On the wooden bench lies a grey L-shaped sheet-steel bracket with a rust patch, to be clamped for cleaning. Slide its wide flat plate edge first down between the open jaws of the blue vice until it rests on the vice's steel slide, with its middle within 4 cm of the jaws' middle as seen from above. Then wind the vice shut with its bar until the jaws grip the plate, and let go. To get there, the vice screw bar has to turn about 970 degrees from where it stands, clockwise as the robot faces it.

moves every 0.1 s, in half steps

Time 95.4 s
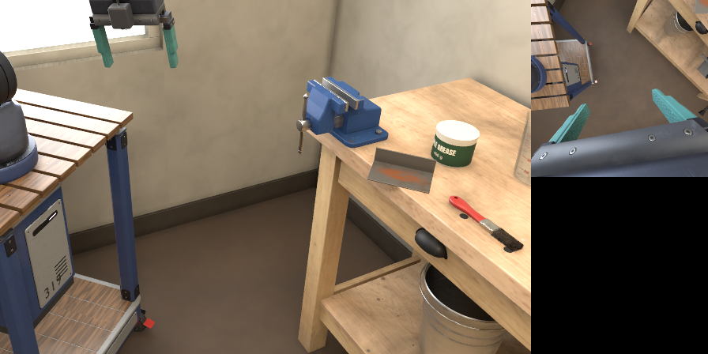C533 R448607502513599510598488485110e337506554

hold
R504500502499496498500
R509502503497490499460
R520506509493480497460
R531510515491466497460
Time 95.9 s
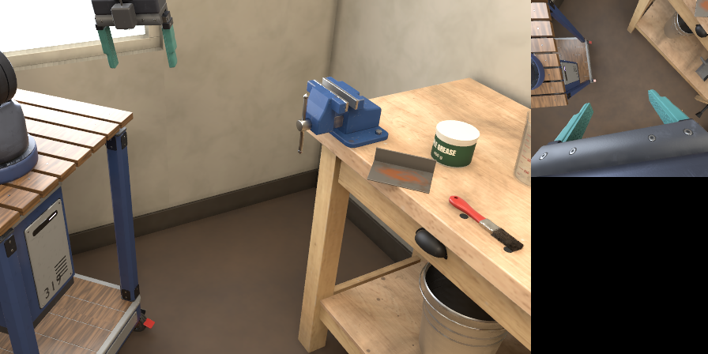C533 R449607502513599509599488490087e338506554

R545516521487452494460
R557520525483440492471
R566522529482432490500
R570520531481428489500
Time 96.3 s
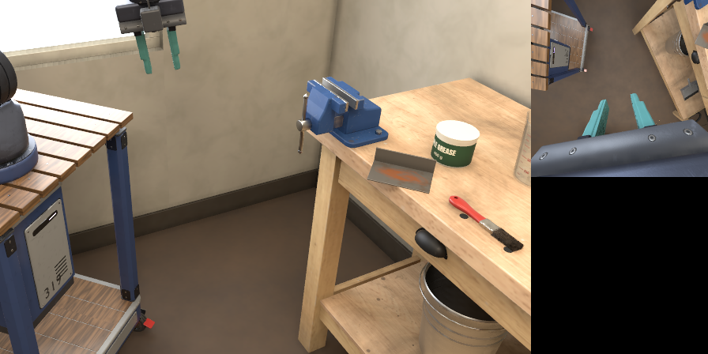C533 R458610506515599505596484523040e343506551

R570522531480428491500
R568522532479428490500
R568522532479428490500
R571522533481426489500
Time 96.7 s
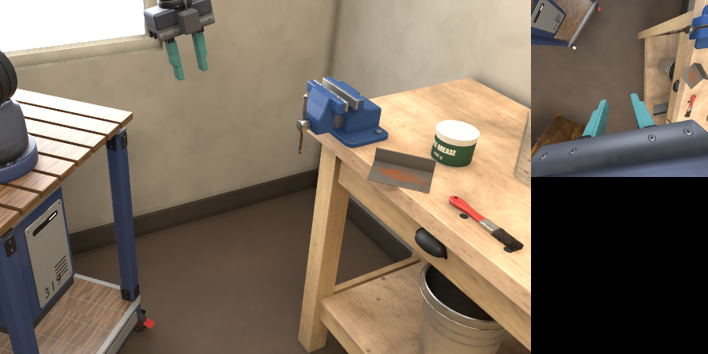C533 R470614512520598500576485564040e350506549

R571522533480426491500
R571522533480426491500
R571522533479428490500
R569522534479428490500
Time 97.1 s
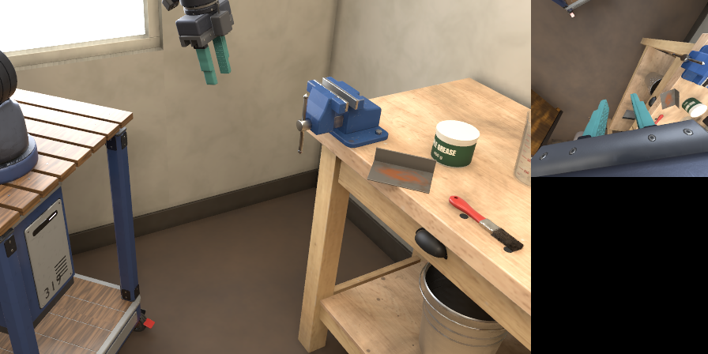C533 R481617517524597498545490589040e359507547

R569522534479428490500
R569522534477428494500
R571522533475430495500
R570522531472430497500
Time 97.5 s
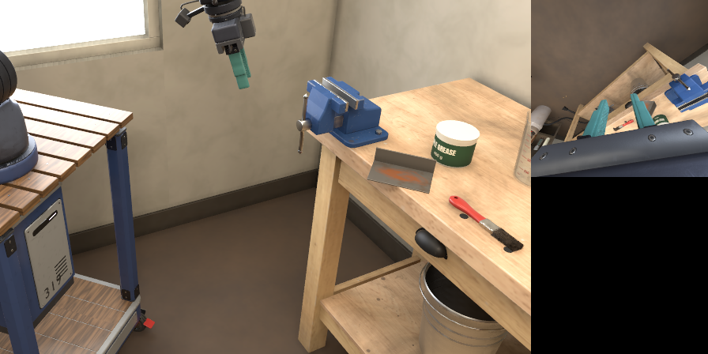C533 R493621522530595498503502600040e368508546

R568522532469430496500
R570522531467432497500
R568522532467432497500
R570522531467432497500
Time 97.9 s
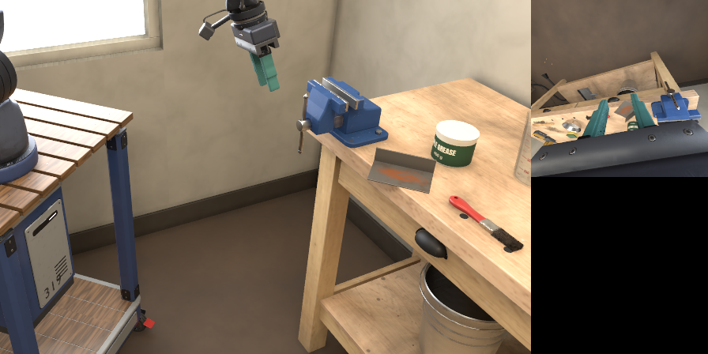C533 R507626528534594492458522588040e379510545

R568522532466432498500
R570522531466432498500
R571520533466432498500
R570522531468432499500
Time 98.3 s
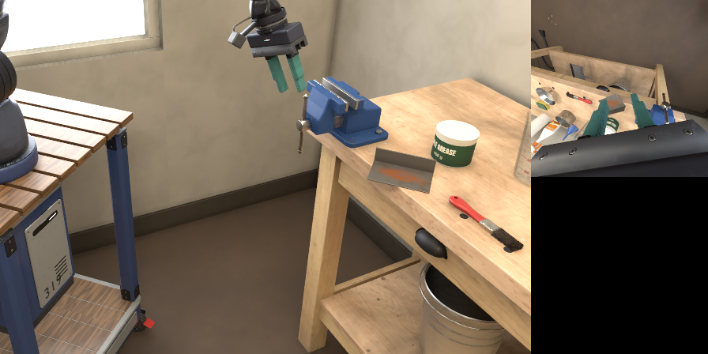C533 R519630534538592488427538557040e389513544

R569522534468432499500
R569522534467432497500
R572522534467432497500
R572524534466432498500
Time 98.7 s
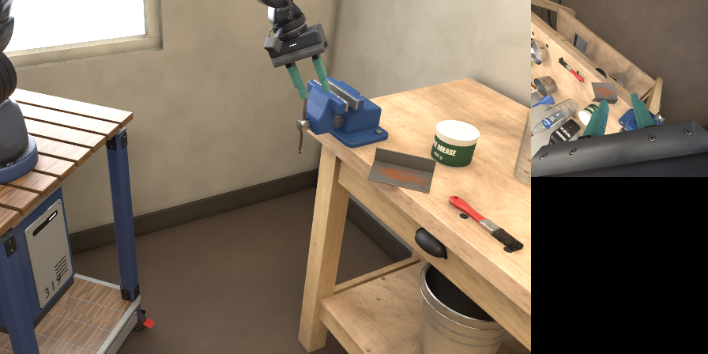C533 R531634540544589487412545515040e399516543

R575528535465432501500
R576532537461434502500
R582536538459436503500
R583538539459438503500
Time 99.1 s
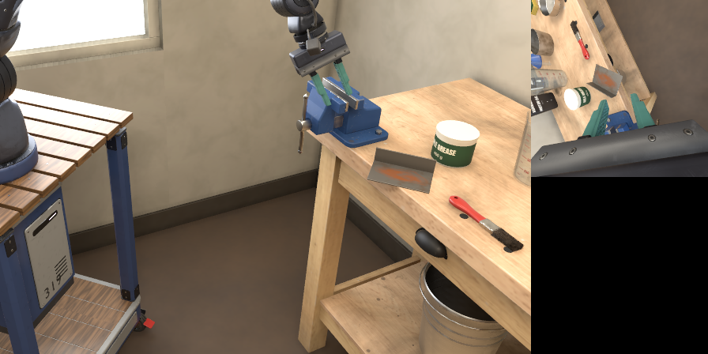C533 R545639546548587486415542469040e411522542

R585540540459438503500
R584540538457438504500
R585540540456438502500
R583540539458440501500
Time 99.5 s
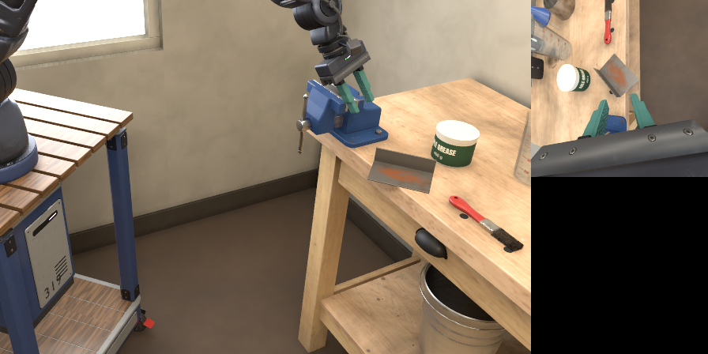C533 R560646552551584483433527431040e425530544

R580544532461444502500
R576550525466450503500
R568558513473460503500
R560564501479472501500
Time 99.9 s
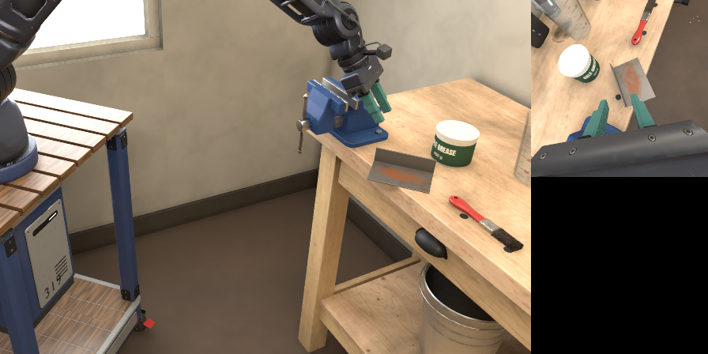C533 R573654557555581481458508410040e437540545

R552564495486480500500
R544560491490486499500
R532548491493490500500
R522534493
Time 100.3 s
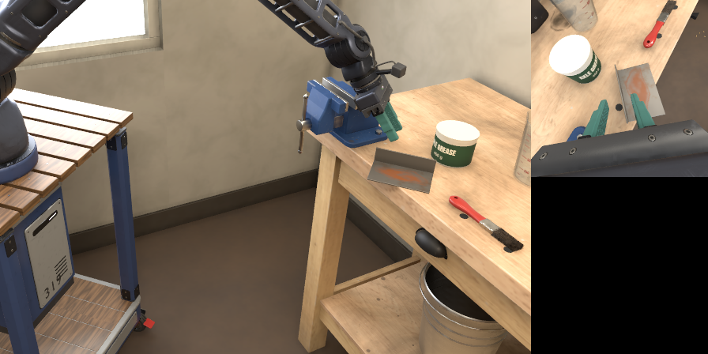C533 R581665556557580481467501406040e446549545

R511518495
R506508498
hold
hold
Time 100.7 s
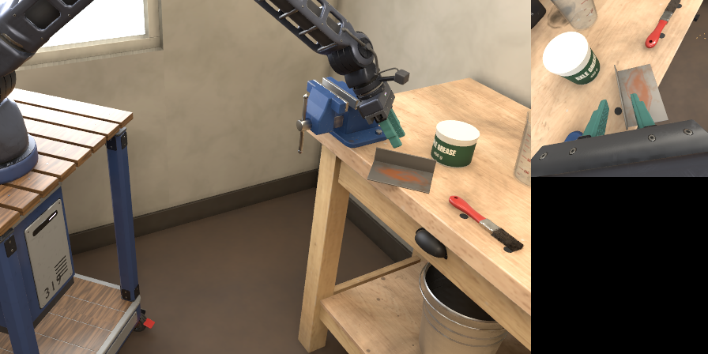C533 R583668555557580481468500405040e448551545

hold
R505508497
R513520494
R527538490
R535552487
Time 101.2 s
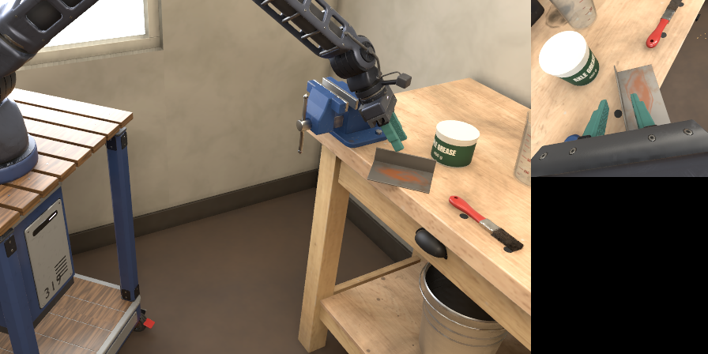C533 R584669555557580481468500405040e450553545

R539556487
R535550487500500500460
R525536491
R516524495
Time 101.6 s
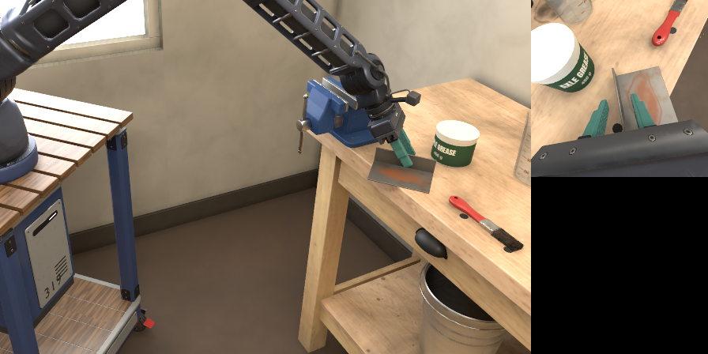C533 R591679552557580481468500405040e456561544

R508510497
hold
hold
R500496500
R500486500
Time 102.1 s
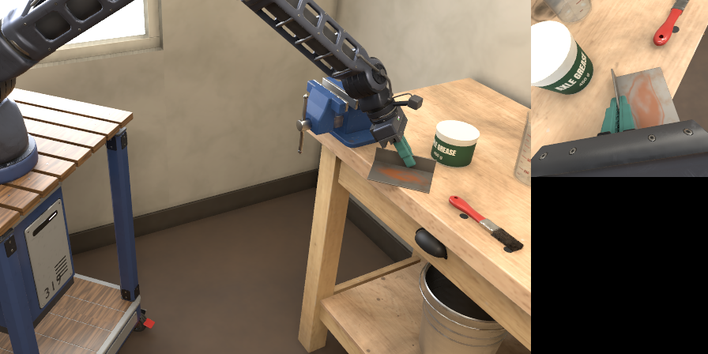C533 R592680552557580481468500405003e457562544

R500464500505502497500
R501438502507504493500
R502412503515506486500
R502392506520510483500
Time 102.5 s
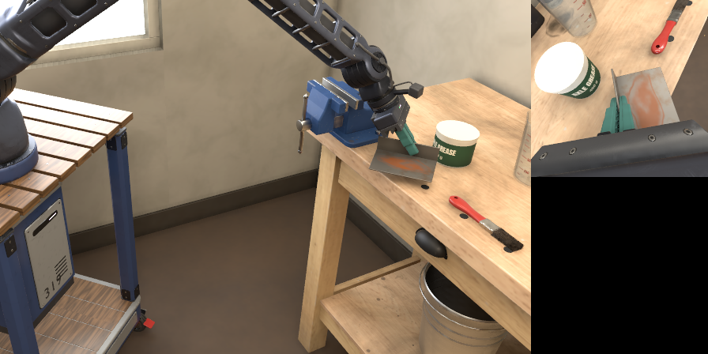C533 R592670552561578484466508406003e454558543

R494386506526512478500
R489390512531514475500
R481406515533514474500
R478420521532516472500
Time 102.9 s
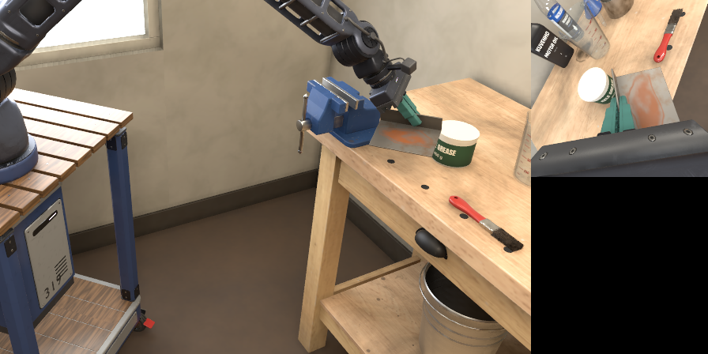C533 R590652554571570493461530413003e444547544

R475436521530514476500
R475446524526512478500
R475450516525512479500
R474446519525512479500e456480626
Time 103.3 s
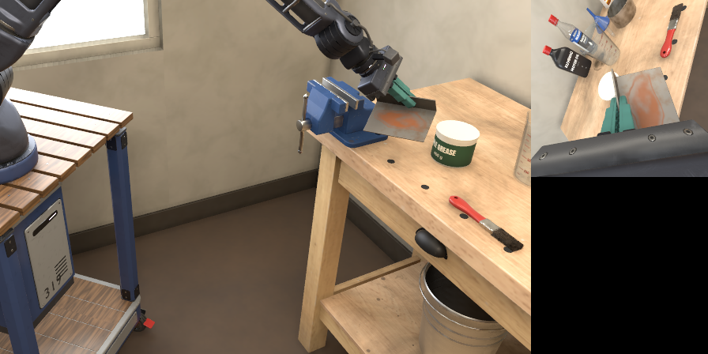C533 R586644558579561498460550423003e436539561

R473442520526514478500e453482616
R471432518530516476500e451484598
R471434521532516472500e452486588
R466436524532516472500e451488582
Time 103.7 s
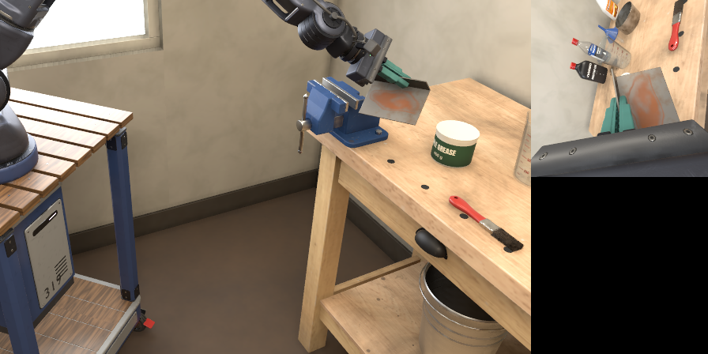C533 R581633562588548501463568437003e428536580

R460442526534516471500
R448452534532516472500
R440464539534516471500
R426476548534516471500
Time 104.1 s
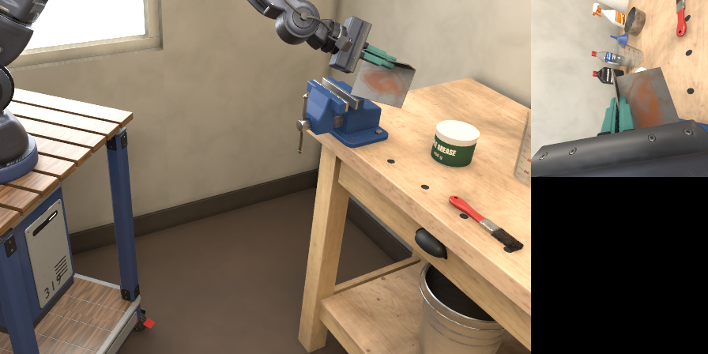C533 R572625568595533500471585456003e419534593

R420486549535516473500
R412490552535516473500
R412494552535516473500
R416498550534516471500
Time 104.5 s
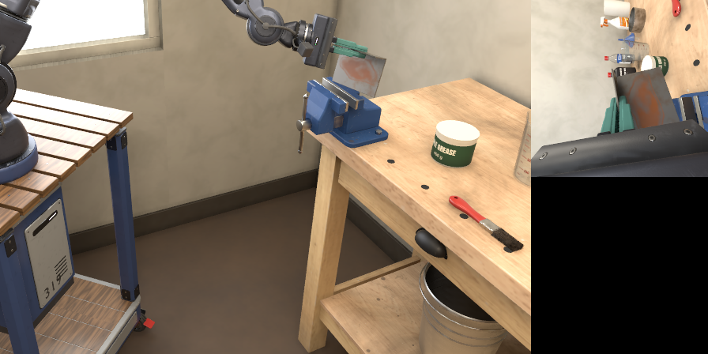C533 R559623576598519497481595475003e408533604

R424502544532516472500
R439508535529514474500
R455514527526512478500
R474518515521508484500
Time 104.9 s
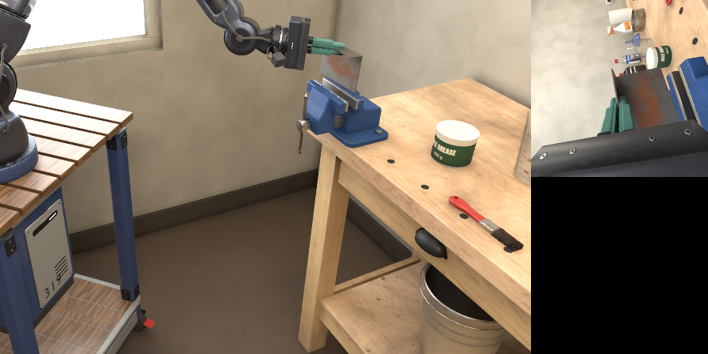C533 R547625583599503490496600495003e403534612

R488516508514506489500
R497510499
hold
R500500500502500499500
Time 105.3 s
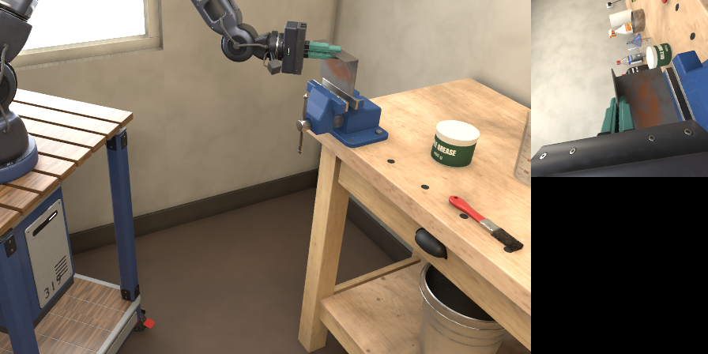C533 R546627583599500488500600499003e404537614

R500498500502500499500
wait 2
R500502500
R501508502
R500522500
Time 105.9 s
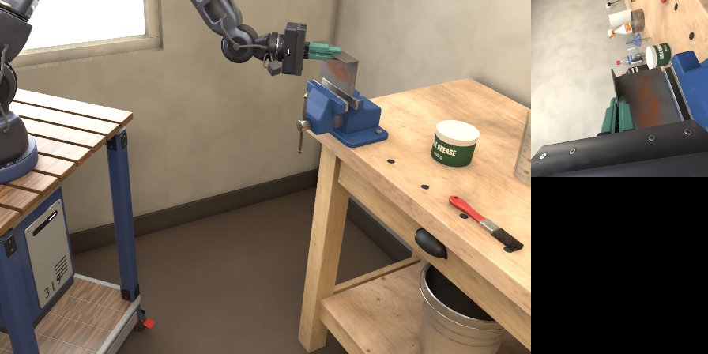C533 R546628583599500488500600500003e405537615

R500536500502500499500
R496550498
R494560499
R493560497
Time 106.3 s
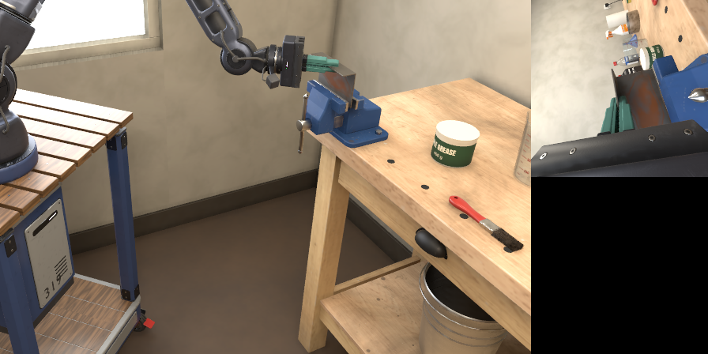C533 R546637583599500488500600500003e409542618

R493560497
R495548496
R496538498
R496522498
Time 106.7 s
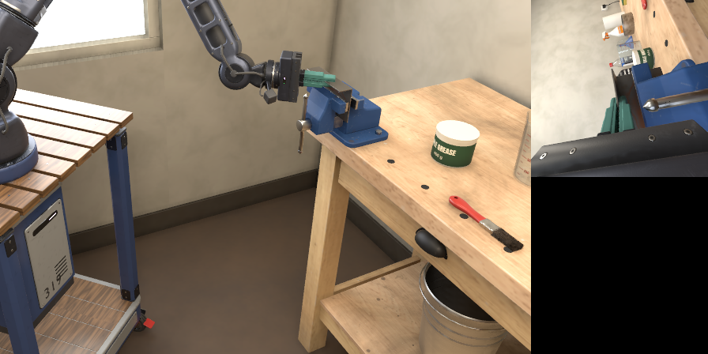C533 R545645582599500488500600500003e414547621

R498512501
R500504500
hold
R500500500
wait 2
R500500500500500500512
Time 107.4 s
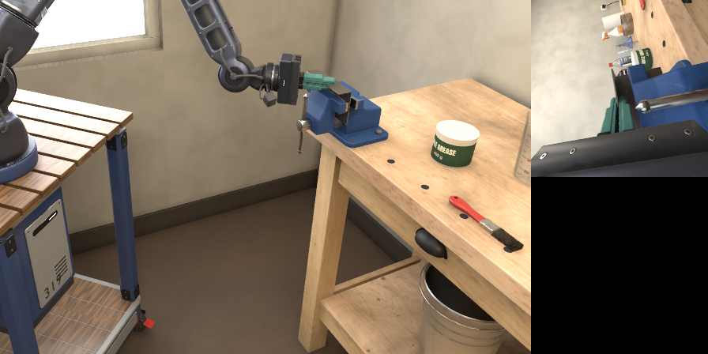C533 R545646582599500488500600500003e415549622

hold
hold
hold
hold
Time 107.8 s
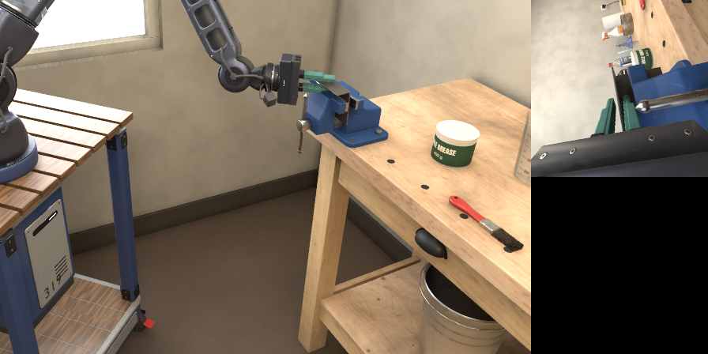C533 R545646582599500488500600500015e415549622

R500498500
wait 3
R487500501
R473500503
R447500506
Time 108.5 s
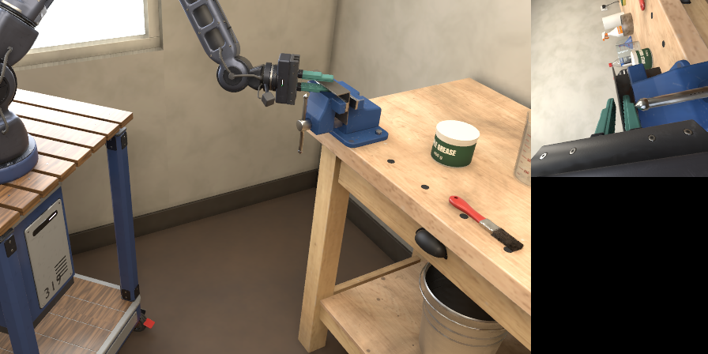C533 R543646583599500488500600500015e414548622

R429500508499498503500
R420506509497494507500
R427512509497488514500
R445522507496480519500
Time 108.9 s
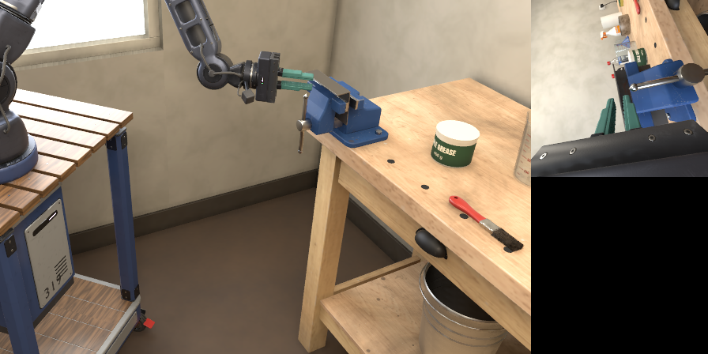C533 R531647584600503491497600499015e408543621

R460530504496474527485
R469536503493470530500
R472536504493470533500
R474538507493468533500
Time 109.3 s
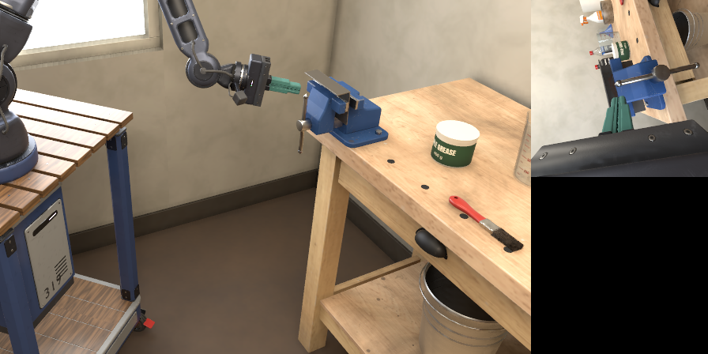C533 R524653585598520506481598494000e406536611

R476536506494468535500
R477538508494468535500
R477538508492468536500
R480540513493468533500
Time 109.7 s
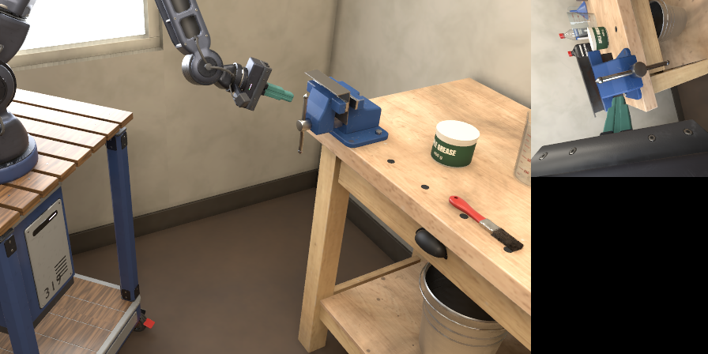C533 R520659587589539523463592485000e407530600

R484538513493468533500
R498526511495472529500
R512508507495476525500
R529486500496482519500
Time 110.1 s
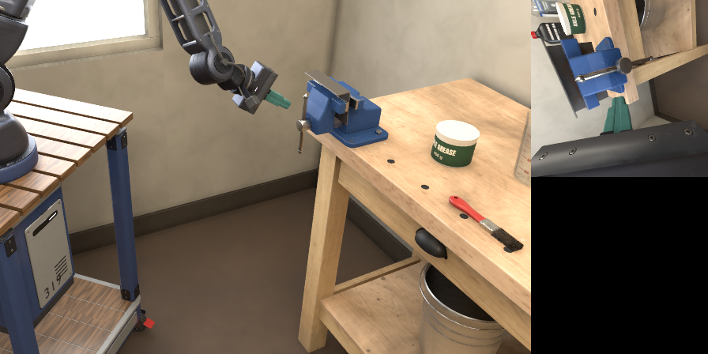C533 R519665588576555535451583475000e409528590

R538472497495486515500
R537470495498492511500
R528476496499494506500
R515486497499498503500
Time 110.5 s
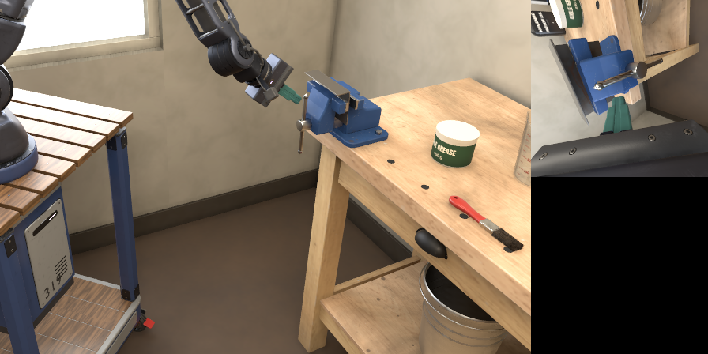C533 R525660588569561539447579470000e409526583

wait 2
R500498500
hold
R502498499
R506492491
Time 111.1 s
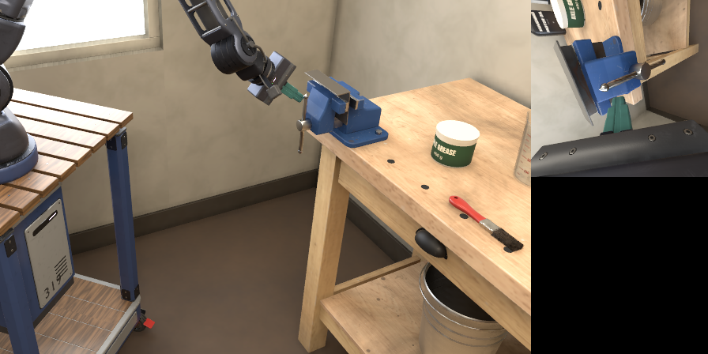C533 R526659587569562539447579469000e409525582

R514484477
R530478447
R545484423e529510472
R557510404e560528478
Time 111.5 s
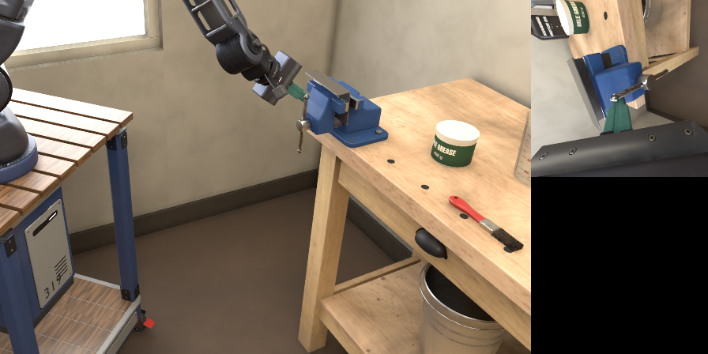C533 R529657582568561539447579469000e411525578

R559540400e581546486
R551578412500500500500e600564497
R537604436
R515622471
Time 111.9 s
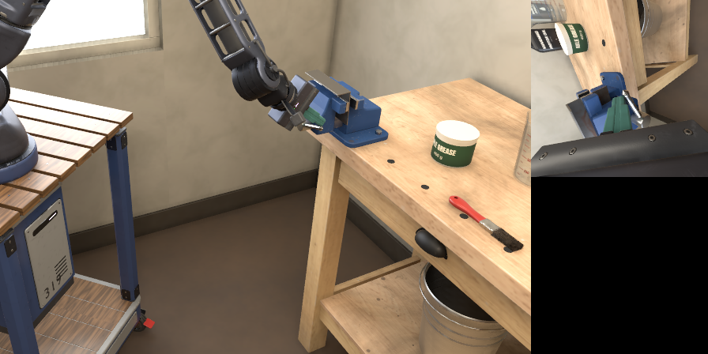C533 R539667567568561540447579469000e426535577

R494628506
R475616538e555564552
R455600570e530550569
R440564596
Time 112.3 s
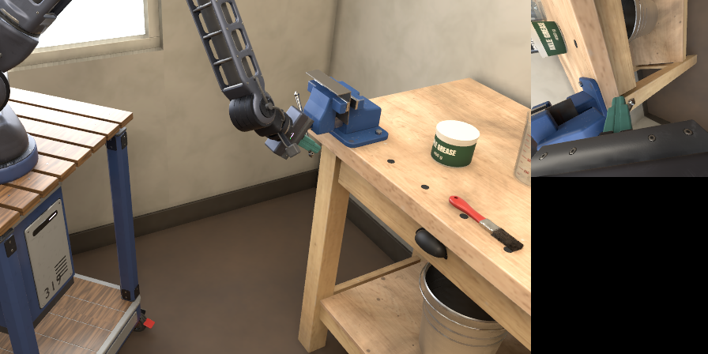C533 R536685571569560540447580470000e437546583

R435530609
R436482611
R441446605
R456410583
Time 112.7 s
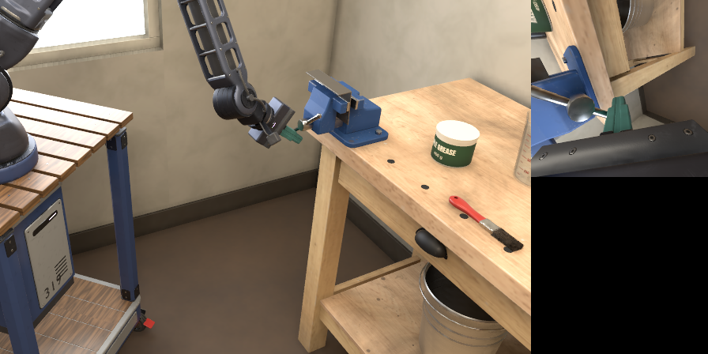C533 R526686588569561539447579470000e429542592

R473386558
R495374518e404420450
R515374486
R536390448
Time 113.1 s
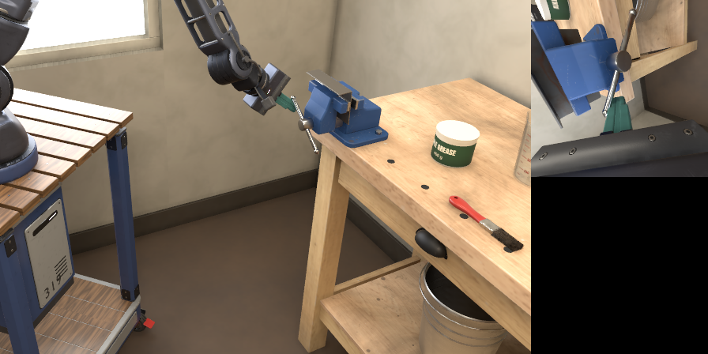C533 R523669593568562539446579470000e413528586

R552414421
R563450402
R567480397
R564530397e576542482
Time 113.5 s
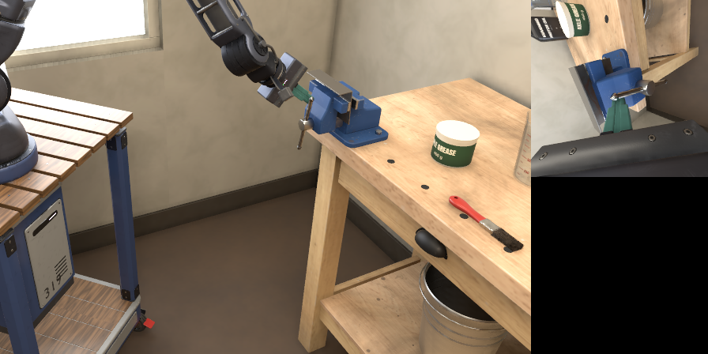C533 R533657578568562540446578469000e414526576

R556568406
R539602435
R521620463
R498628501e583576537
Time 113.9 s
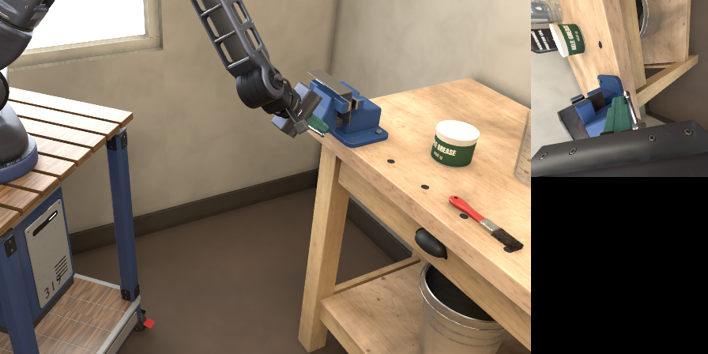C533 R541671567568561541447579470000e430537575

R479622530e563568552
R457604566
R443576589
R435532609
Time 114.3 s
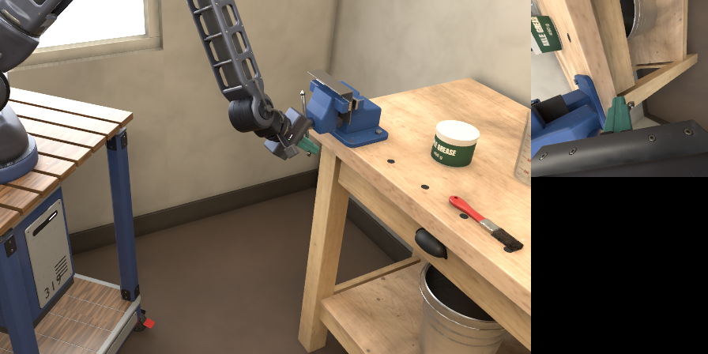C533 R536688575569560540447580470000e438546584

R432496613
R440450606
R450418592e401430516
R471388559
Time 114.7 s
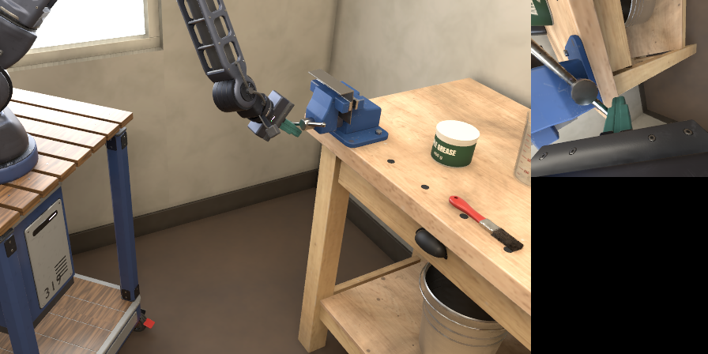C533 R526683591569561539447579470000e426539591

R490374528
R513374487
R531382456
R551412424
